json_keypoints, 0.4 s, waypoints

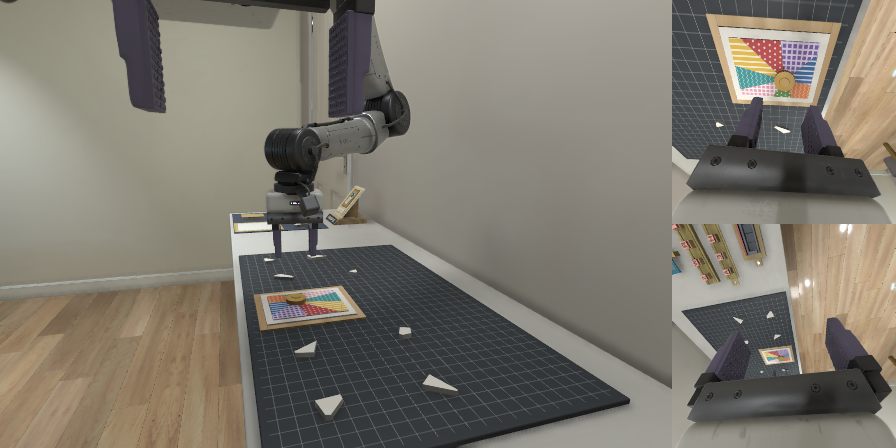R 600 50 338, 0 0 -100, 0 -100 0, 94. L 181 147 120, 0 1 -100, -13 -99 -1, 50. Base. Camera 821 32 314, -93 28 -22, 28 96 1
{"right": {"points": [600.0, 49.8, 458.1, 600.0, 106.7, 338.1, 600.0, -7.3, 338.1]}, "left": {"points": [180.4, 145.9, 239.9, 175.9, 112.5, 119.6, 185.2, 181.4, 120.2]}, "base": [0.0, 0.0, 0.000]}

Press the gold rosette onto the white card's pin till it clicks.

{"done": true}
